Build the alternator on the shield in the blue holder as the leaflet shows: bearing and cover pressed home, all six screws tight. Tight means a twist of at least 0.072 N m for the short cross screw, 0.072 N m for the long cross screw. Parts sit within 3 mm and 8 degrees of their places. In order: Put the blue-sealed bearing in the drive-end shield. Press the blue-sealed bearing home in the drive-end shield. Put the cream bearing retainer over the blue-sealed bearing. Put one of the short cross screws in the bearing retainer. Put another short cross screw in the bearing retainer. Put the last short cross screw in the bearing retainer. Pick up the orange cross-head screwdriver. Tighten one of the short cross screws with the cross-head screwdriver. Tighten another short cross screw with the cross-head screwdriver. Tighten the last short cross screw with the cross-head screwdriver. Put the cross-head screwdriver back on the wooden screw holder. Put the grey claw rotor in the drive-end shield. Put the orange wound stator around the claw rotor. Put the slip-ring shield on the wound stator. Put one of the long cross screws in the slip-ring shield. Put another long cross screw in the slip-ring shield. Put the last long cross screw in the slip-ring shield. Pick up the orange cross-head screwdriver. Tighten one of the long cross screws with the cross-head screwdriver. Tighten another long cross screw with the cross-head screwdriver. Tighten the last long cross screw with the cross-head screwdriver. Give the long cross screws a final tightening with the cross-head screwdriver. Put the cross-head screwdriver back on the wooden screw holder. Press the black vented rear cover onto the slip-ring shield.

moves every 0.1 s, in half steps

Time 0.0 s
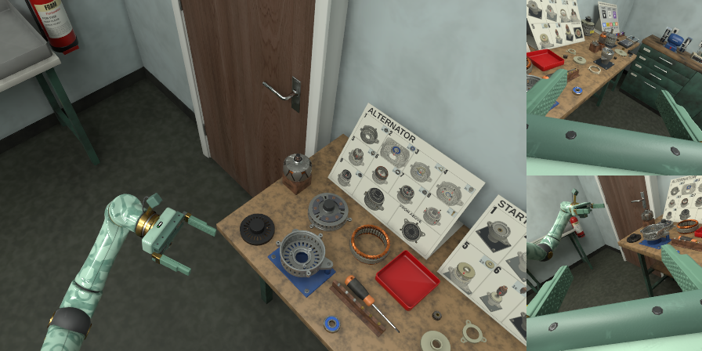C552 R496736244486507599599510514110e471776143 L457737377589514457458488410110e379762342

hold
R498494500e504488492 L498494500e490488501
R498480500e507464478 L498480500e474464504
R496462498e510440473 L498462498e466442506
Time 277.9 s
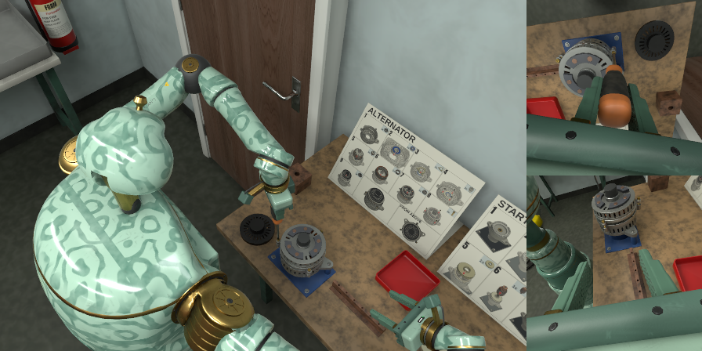C552 R563764356442546567575500566060e541710281 L501753413502600502465499594029e453677463

L500506502500564502500
hold
hold
hold
L498492500500498500500
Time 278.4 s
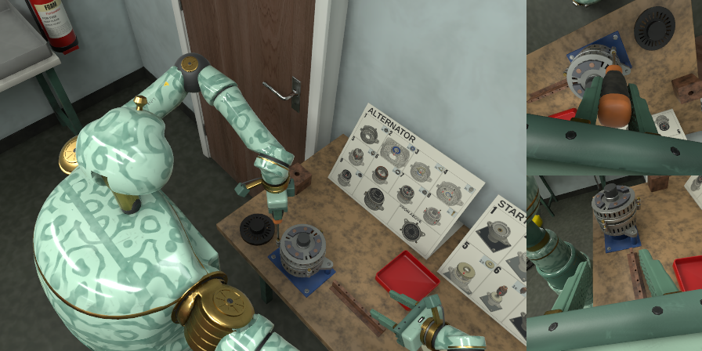C552 R563764356442546567576500566060e541710281 L501753413502600501492499600029e453676463

L498478500500490502500
L498478500498468502500
L500490500498442500500
L500500500500416500500
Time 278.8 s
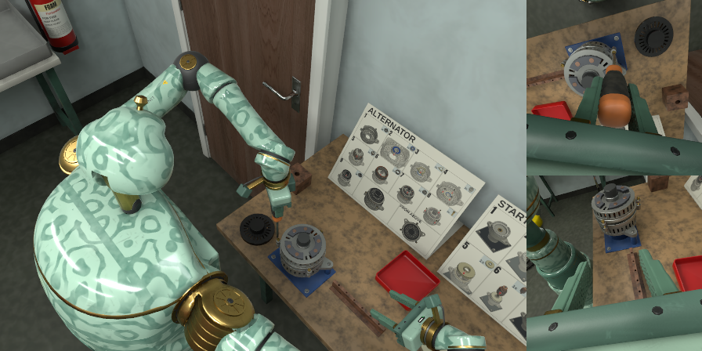C552 R563764356442546567575500566060e541710281 L501750413501600501469500595029e452675463

L500500500500398498500
L498500500500390498500
L496500500498388498500
L498500500498388498500e502522506
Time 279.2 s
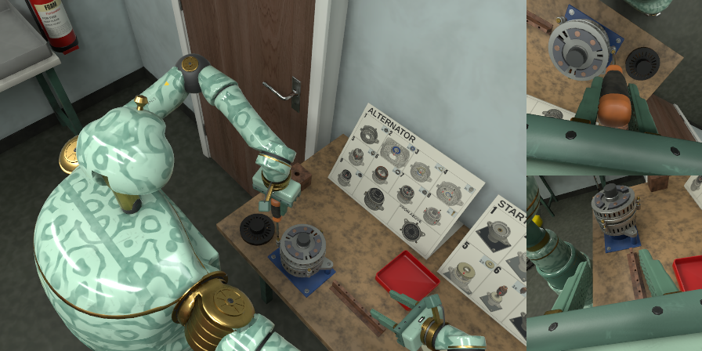C552 R563764356442546567576500566060e541710281 L501750414500600502410499544029e453678463

L500500500498388498500
L500500500498388498500
L498500500498388500500
L498500498498388500500
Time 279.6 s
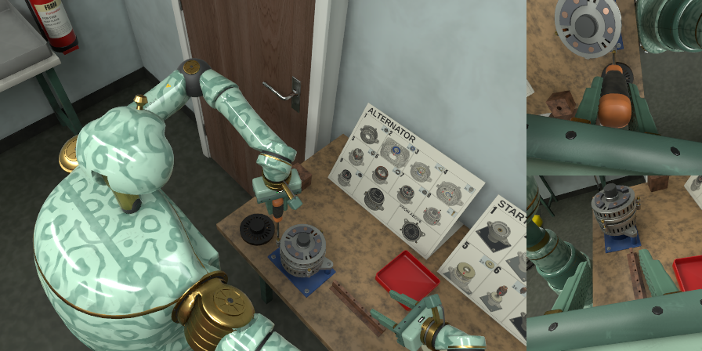C552 R563764356442546567575500566060e541710281 L501750414499600501404499472029e453682465

L500500498500388498500
L500500500500388498500
L498500500500388500500
L498500498498388500500
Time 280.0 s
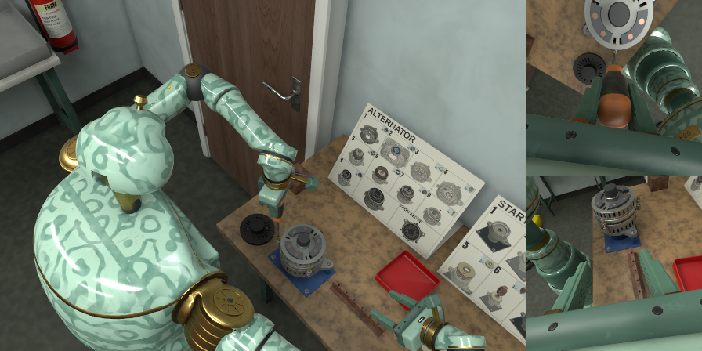C552 R563764356442546567576500566060e541710281 L501751413498600500466499406029e453687466

L500500498500388498500e498534508
L498500500500388498500
L498500500498388500500
L500500500498388500500
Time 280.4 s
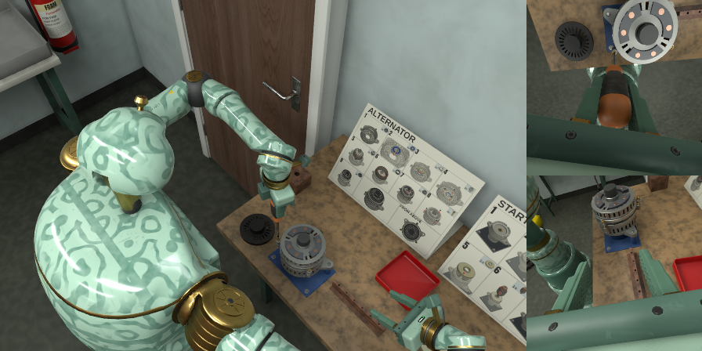C552 R563764356442546567576500566060e541710281 L501751413499600499538499408029e452693467

L500500500500388498500
L500500498500388498500
L500500498498388500500
L500500498498388500500
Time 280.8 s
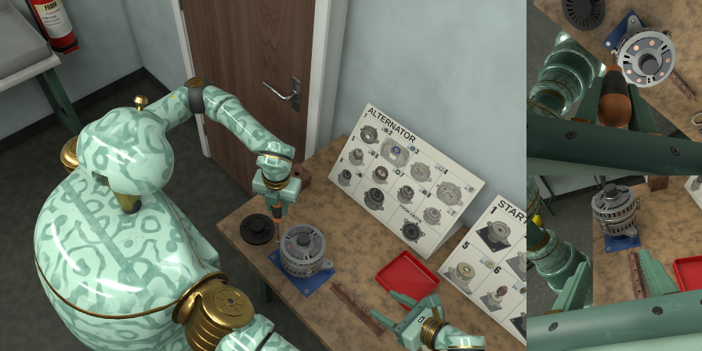C552 R563764356442546567576500566060e541710281 L501751413500600498597499477029e452699467

L498500500500396500500
L498508500500434500500
L498514500500480500500
L500512500500514500500
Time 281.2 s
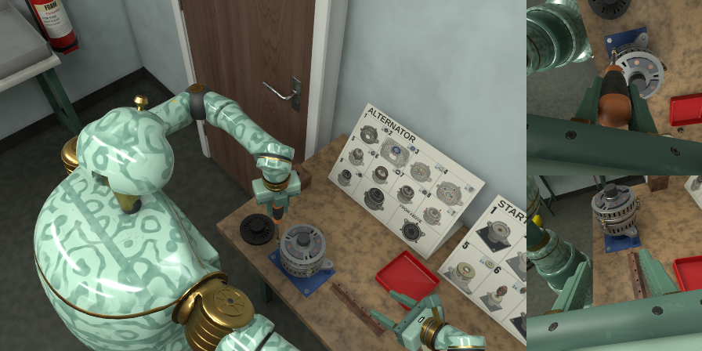C552 R563764356442546567576500566060e541710281 L501752413501600499596500527029e452704467

L498506500500538500500
L498504500500572500500
L498504500502602502500
L498502500502614502500
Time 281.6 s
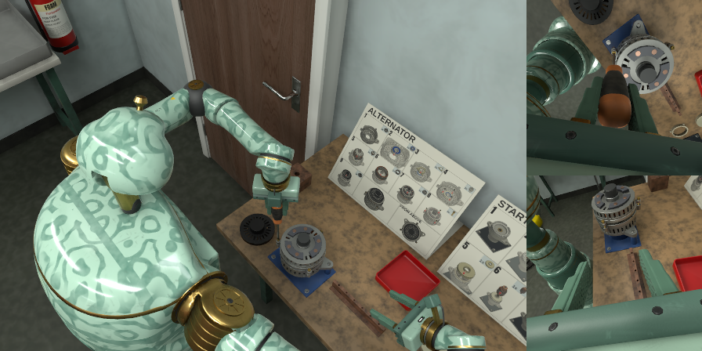C552 R563764356442546567575500566060e541710281 L501753413501600498599499488029e452700467

L498502500502616500500e502474498
L498502500502616500500
L498502500502616500500
L500502500502616500500
